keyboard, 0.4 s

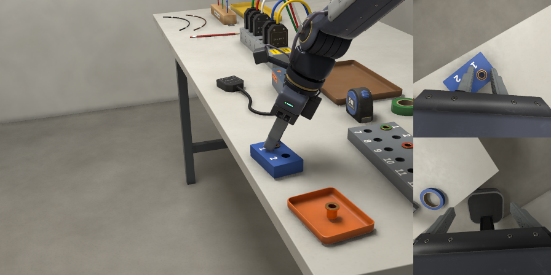R 765 219 701, 0 100 0, 93 0 -36, 110. L 100 445 914, -38 91 15, 38 0 93, 32. Camera 488, -3 43 90, 100 6 0

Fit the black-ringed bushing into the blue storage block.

L> d2 r19 s1 z17
